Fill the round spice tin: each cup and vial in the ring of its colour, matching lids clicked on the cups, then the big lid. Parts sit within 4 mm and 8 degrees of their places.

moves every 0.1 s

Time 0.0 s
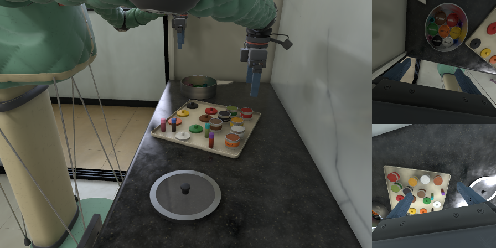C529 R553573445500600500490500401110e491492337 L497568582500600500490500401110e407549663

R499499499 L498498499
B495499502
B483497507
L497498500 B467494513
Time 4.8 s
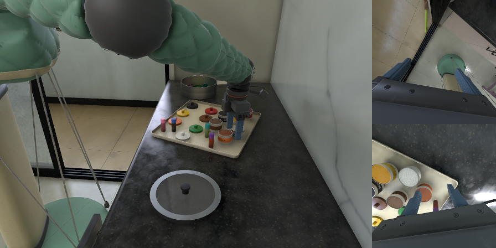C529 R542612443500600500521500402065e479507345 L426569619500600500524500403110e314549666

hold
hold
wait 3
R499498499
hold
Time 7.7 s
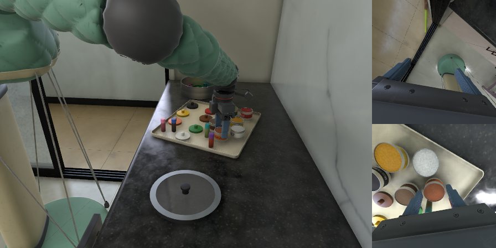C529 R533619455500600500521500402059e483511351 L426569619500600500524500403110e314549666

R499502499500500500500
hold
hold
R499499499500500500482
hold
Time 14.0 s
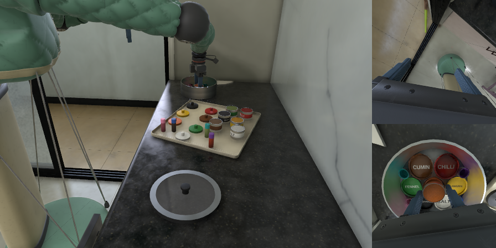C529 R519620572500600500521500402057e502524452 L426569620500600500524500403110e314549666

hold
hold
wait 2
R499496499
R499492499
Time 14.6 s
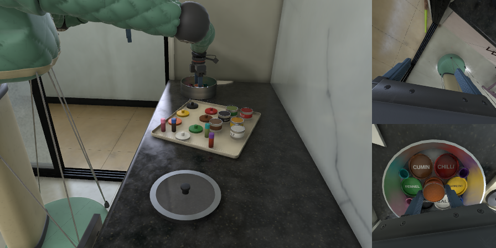C529 R519619572501600500521500402053e502523452 L426569620500600500524500403110e314549666

R500486499
R500478498
R500471498
R501473493
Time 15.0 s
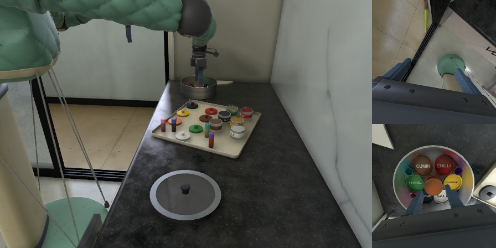C529 R519610571501600500521500402053e504519451 L426569620500600500524500403110e314549666

R502479485
R507485470500499500500
R511487458500498500512
R514490450500496501500
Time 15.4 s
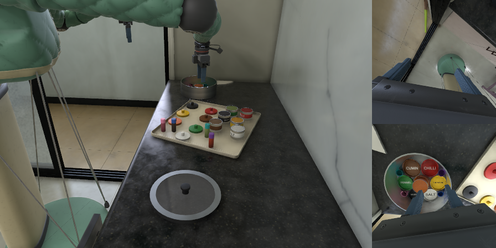C529 R522605558501600500523500403053e506514439 L426569619500600500524500403110e314549666

R514492447500495501500e504491459
R514494445500495500500
R514495446500496500500
R514496445500496500500
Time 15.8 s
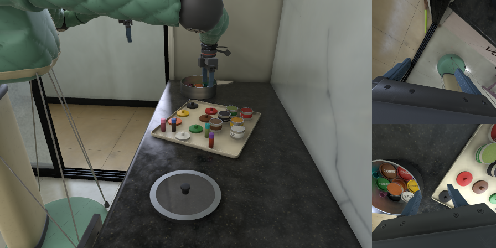C529 R527603539500600500529500404065e507510419 L426568619500600500524500403110e314549666

R515496444500495500500
R515497444500495500500
R514498445500495500500
R515500444499495500500
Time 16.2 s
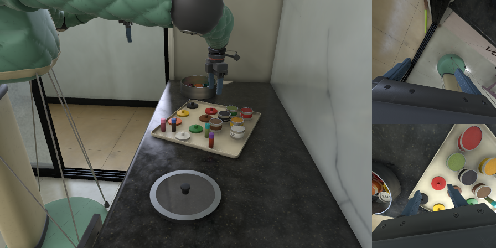C529 R534602513501600501537500407065e504508398 L426568619500600500524500403110e314549666

R515500444499495500500
R515500445500496500500e490496464
R514501446500496500500
R514501445500495500500
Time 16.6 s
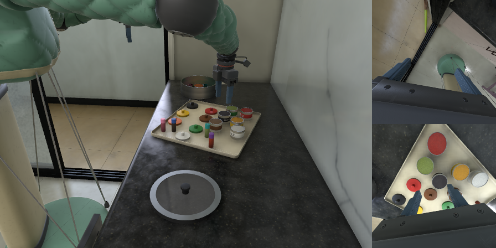C529 R540603491501600500543500410065e499506380 L426568619500600500524500403110e314549666

R514503444500495500500
R515504444500495500500
R514505446500496500500
R513506451499497500500e488501477
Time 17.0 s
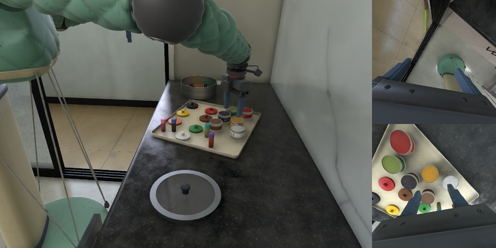C529 R546605468500600501549500413065e491506364 L426568619500600500524500403110e314549666

R510508460499498500500e492499485
R507512474e495504492
R503515486e499509500
R501515494
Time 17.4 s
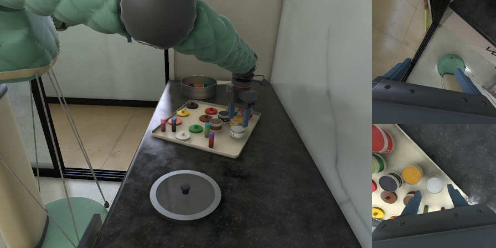C529 R549610459500600500550500413065e488507358 L426568619500600500524500403110e314549665

R500512498
R499507499
hold
hold
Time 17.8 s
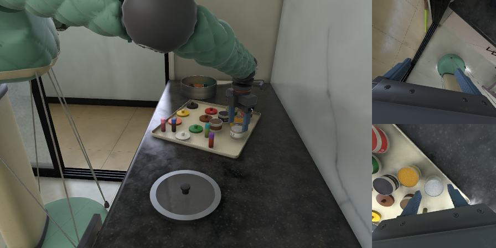C529 R549614458500600500550500413065e488508359 L426569619500600500523500403110e314549665

hold
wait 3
R500498500
hold
hold
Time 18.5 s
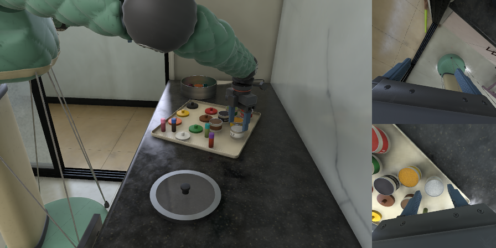C529 R549613458500600500550500413065e488508359 L426569619500600500524500403110e314549665

hold
R500505499
R500511499
R500514499
R500512499501499500500
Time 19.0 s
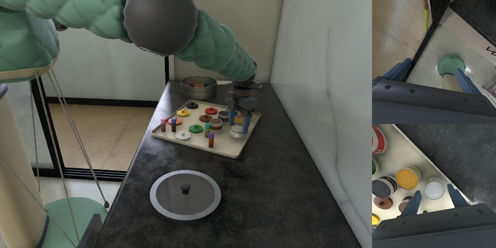C529 R549617459500600500550500413065e488510360 L426569619500600500524500403110e314549665

R500508499
R499502498500500500500
hold
hold
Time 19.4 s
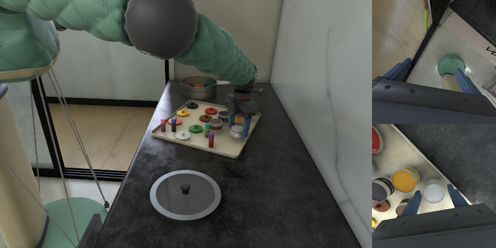C529 R549619458500600500550500414065e488511360 L426568619500600500524500403110e314549665

R499499499500500500475
hold
hold
hold
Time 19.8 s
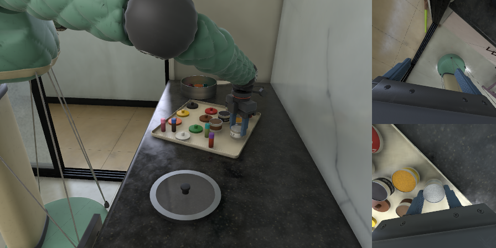C529 R549619458500600500550500414049e488511360 L426569619500600500524500403110e314549665

R499498499
R499493499
R499486499
R500477499
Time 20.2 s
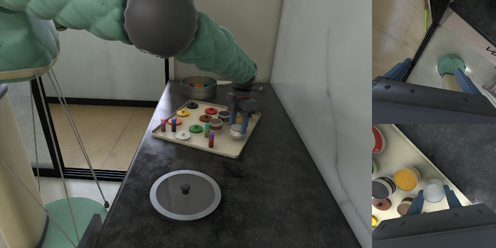C529 R549618458500600500551500414049e488510360 L426569619500600500524500403110e314549665

R499472501
R495472509
R490476520e508490512
R485481534
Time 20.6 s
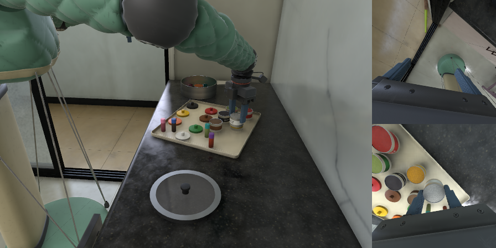C529 R548607462500600500550500414049e489506360 L426568619500600500524500403110e314549665

R481483546
R477487553
R476489552
R476491552e517501540
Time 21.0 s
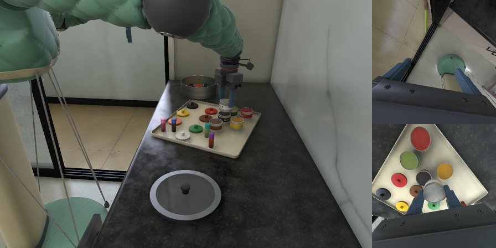C529 R539602484500600500550500414049e495505372 L426569620500600500524500403110e314549666

R477492551e517501544
R476493553e516503546
R476494553e514505546
R477494553e513505549
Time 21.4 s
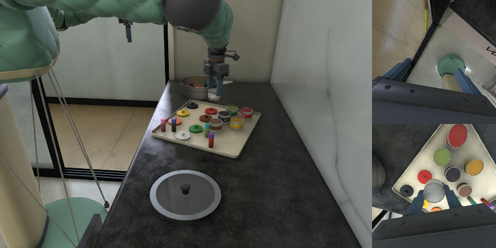C529 R530599505500600500550500414049e502505388 L426569620500600500523500403110e314549666

R477495554
R477496552501500500500
R476497554
R476498553
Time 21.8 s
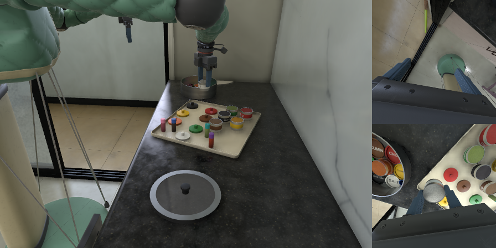C529 R522598526500600500550500414049e506507408 L426569620500600500524500403110e314549666

R476499553
R476500553
R476501553e499508558
R479502546e497508552
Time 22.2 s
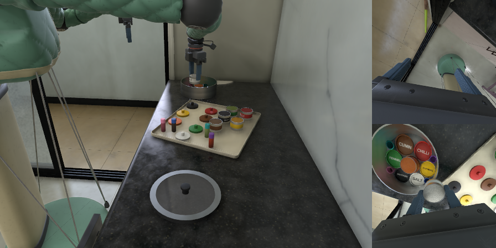C529 R512599552500600500550500414049e507509429 L426569620500600500524500403110e314549666

R482504539e496509545
R488506525
R493505513
R497502505
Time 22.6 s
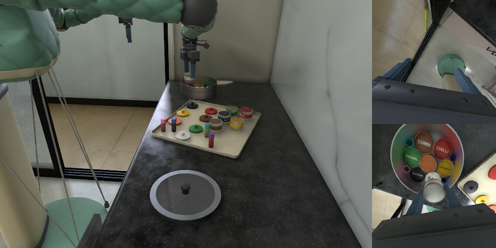C529 R507601564500600500550500414049e506512441 L426569620500600500524500403110e315549666

hold
hold
hold
R499504499
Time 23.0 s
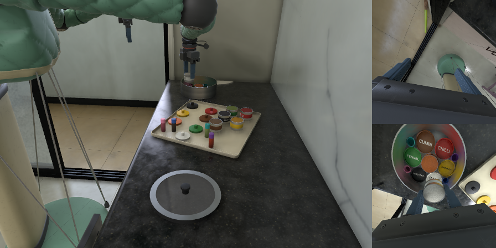C529 R507602565500600501550500414049e506512442 L426568619500600500524500403110e314549666

R499510499
R499521498
R499528498
R498530498
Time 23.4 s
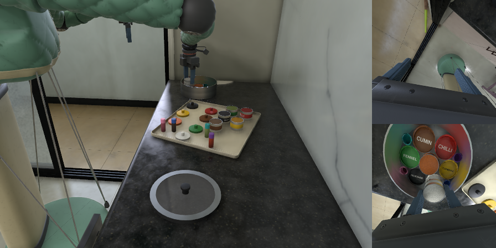C529 R507610564500600500551500414049e505517443 L426569620500600500524500403110e314549666

R499525499
R499517499
R499511499
R499504499
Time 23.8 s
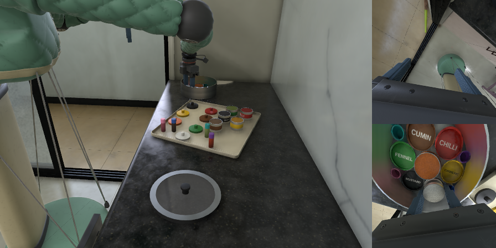C529 R506619564500600500551500414049e504522444 L426569620500600500524500403110e314549666

hold
hold
R500499498500500500510
R500499498500500500505
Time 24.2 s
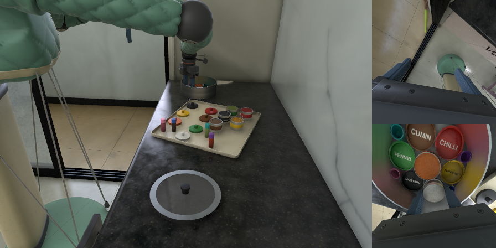C529 R506620564500600500551500414053e504522445 L426569620500600500524500403110e314549666

hold
R499498499
hold
hold
R499497499
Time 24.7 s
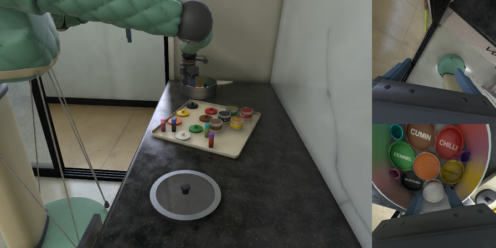C529 R507620564500600500551500414054e504522444 L426569620500600500524500403110e314549666

R499492499
R499486499
R500477499
R500472498
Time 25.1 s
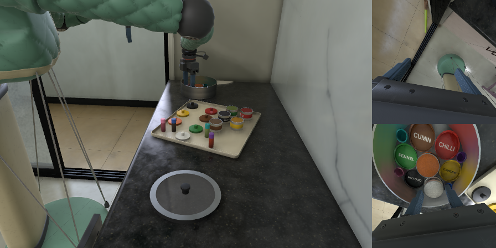C529 R507613564500600500550500414054e505519444 L426569620500600500524500403110e314549666

R503473494500501500500
R509478488500503500500
R519483477500507500500
R527486467500512500512
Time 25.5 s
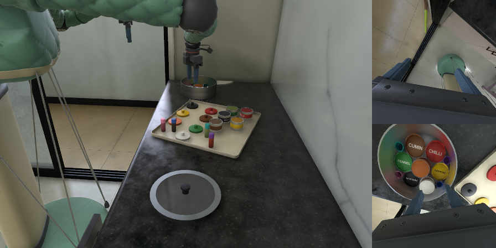C529 R512605558500600500544500410054e506514438 L426569620500600500523500403110e314549666

R533489461500517500500
R534492461500519500500
R534494461500519500500
R534496460500519500500
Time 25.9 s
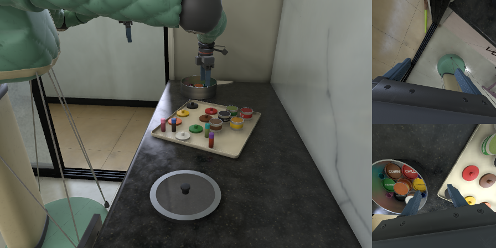C529 R525602544500600500522500402066e507512423 L426568619500600500524500403110e314549666

R534498460500519500500
R535498459500520500500e498500475
R534499460500520500500e498499478
R534499461500519500500
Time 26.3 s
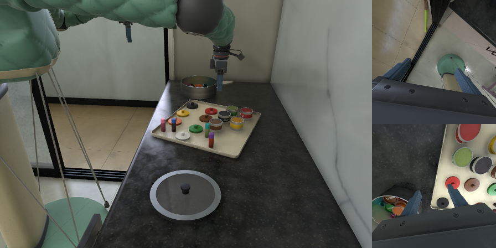C529 R541602525500600500490500400066e506511410 L426569619500600500524500403110e314549666

R534501460500519500500
R535501459500519500500
R534503460500519500500
R533505461500519499500
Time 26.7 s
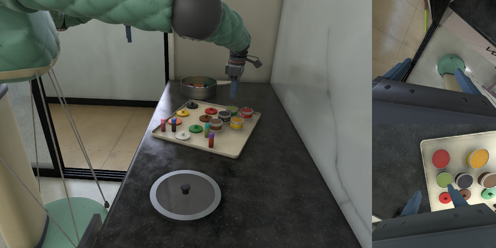C529 R555604508500600500463500407066e504511399 L426568619500600500524500403110e314549666

R531507464500515499500
R527508469500511500500
R518512478500506500500
R508516488
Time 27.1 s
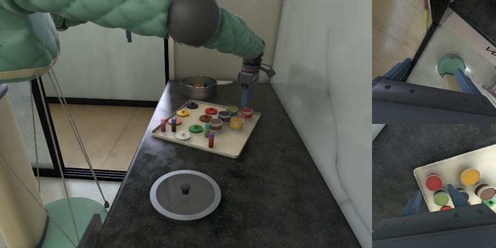C529 R565609497500600500451500413066e502514394 L426568619500600500524500403110e314549666

R502516496
R500512498
R499506499
hold
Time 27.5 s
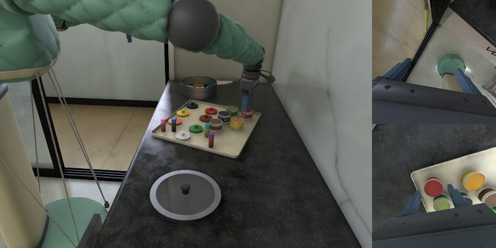C529 R565613497500600500451500413066e502517394 L426569620500600500524500403110e314549666

hold
R499499499500501500500
hold
hold
R500504499
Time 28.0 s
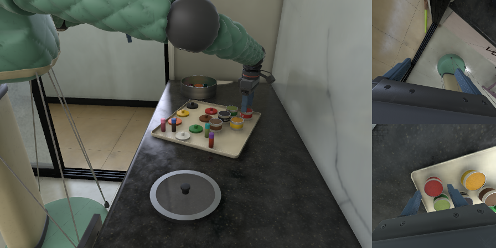C529 R565614497500600500450500413066e502517395 L426569619500600500524500403110e314549666

R500510499
R500514499e501508512
R500513499
R499507499
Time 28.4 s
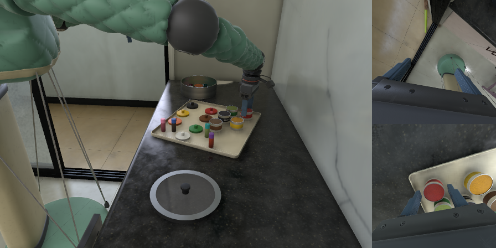C529 R566618497500600500450500413066e502518396 L426569619500600500524500403110e314549666

hold
hold
hold
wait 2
R500498499500500500475
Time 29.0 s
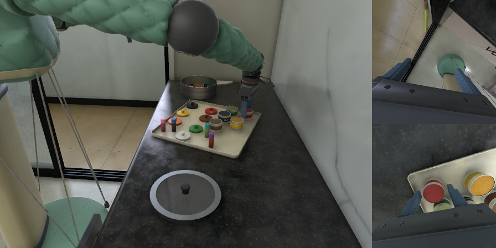C529 R566620497500600500450500413066e502519396 L426569619500600500524500403110e314549666

hold
R499498499
hold
R499499499
hold
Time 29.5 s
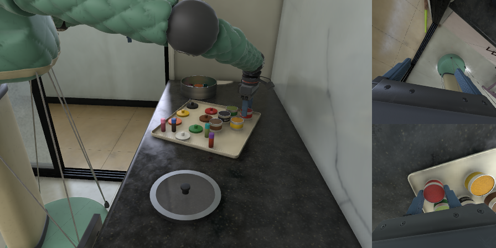C529 R566619497500600500450500413048e502519396 L426568619500600500524500403110e314549666

R499496499
R499490499500500500490
R499481499
R499472499
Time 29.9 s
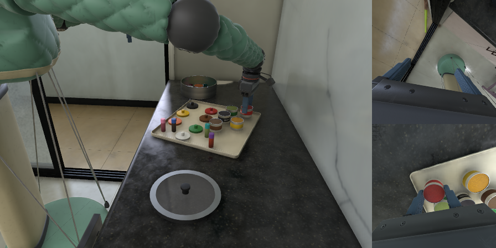C529 R566615497500600500450500413048e502517396 L426569620500600500524500403110e314549666

R497468503
R493469511
R486475524
R480480536
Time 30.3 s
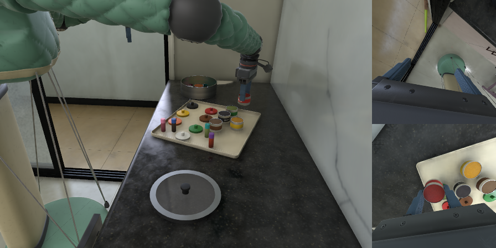C529 R562604504500600500450500413048e503512396 L426568619500600500524500403110e314549666

R475483546
R473486549
R472490550e506500542
R473492549e505501544
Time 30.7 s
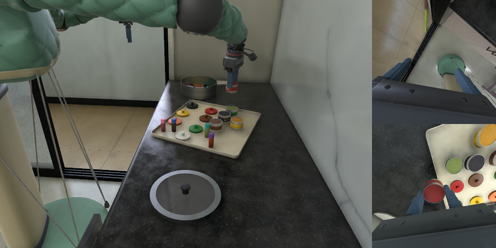C529 R552599525500600500450500413048e506510409 L426569620500600500524500403110e314549666

R472494550e503504545
R472496550e502505548
R472498551
R473500549
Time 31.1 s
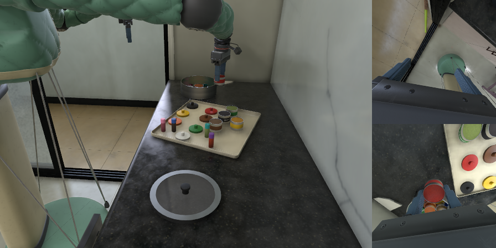C529 R542598544500600500450500413048e507510426 L426569619500600500524500403110e314549666

R474502546
R477504541
R482506531
R489507518
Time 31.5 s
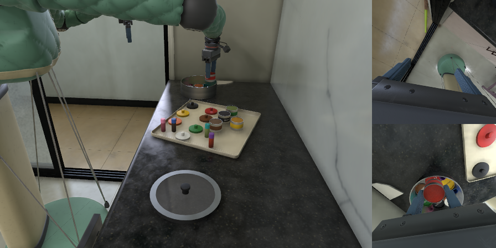C529 R533600562500600500450499413048e506513442 L426569620500600500524500403110e314549666

R495505507
hold
hold
hold
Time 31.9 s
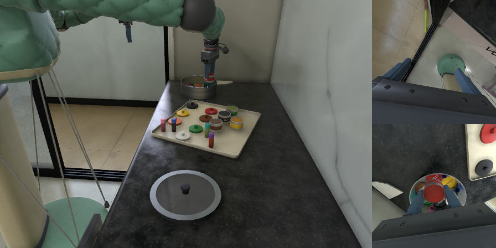C529 R532602564500600500450500413048e506514444 L426568619500600500524500403110e314549666

hold
hold
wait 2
R499498498
hold
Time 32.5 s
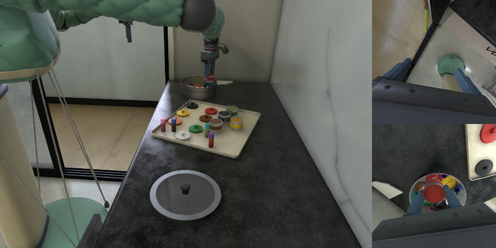C529 R532602564500600500450500413048e506514444 L426569620500600500524500403110e314549666

hold
hold
R499503499
R499510499
R500521498
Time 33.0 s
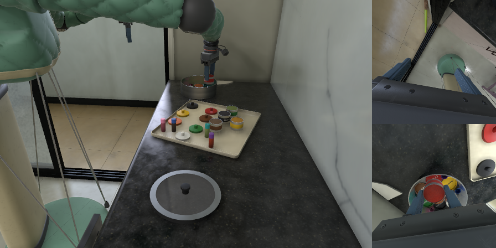C529 R532605564500600500450500413048e505516444 L426569620500600500524500403110e314549666

R501528498
R500529498
R500524499
R499518499
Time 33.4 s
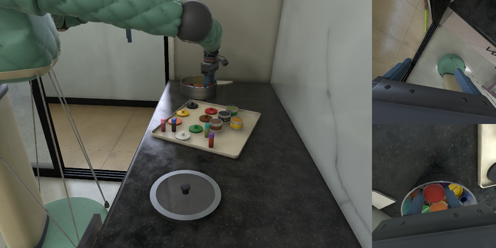C529 R532617564500600500450500413048e504522446 L426569620500600500524500403110e314549666

R499511499
R499505499
hold
hold
R499499499500499500510
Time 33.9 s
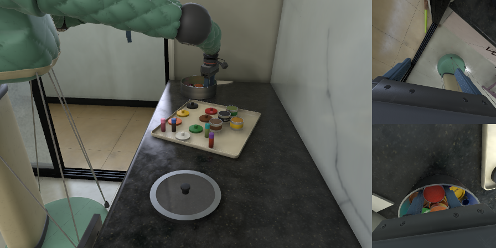C529 R532620564500600500450500413048e503524447 L426569619500600500524500403110e314549666

R499498499500499500505
hold
R499497499
R499492498
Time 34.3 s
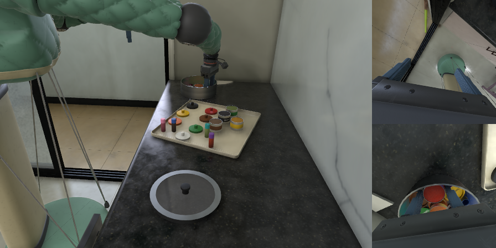C529 R532619564500600500451500413053e503524447 L426569620500600500524500403110e314549666

R499486498
R500478499
R500472498
R501473493500501500500
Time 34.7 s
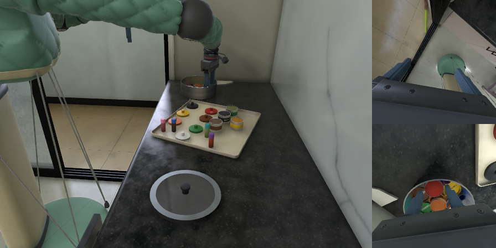C529 R532612564500600500451500413053e504520445 L426569620500600500524500403110e314549666

R502478485
R506483472500502500500
R509486460500504500512
R511489449500506500500
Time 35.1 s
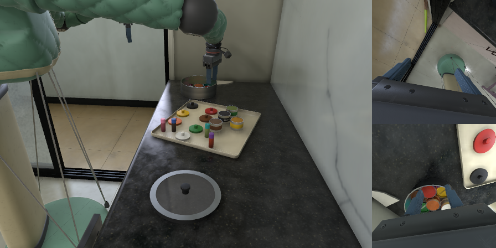C529 R535605554500600500448500415053e506515434 L426569620500600500523500403110e315549666

R511492446500507500500
R512494444500507500500
R512495446500507500500e498495459
R513497446500507500500e497495461
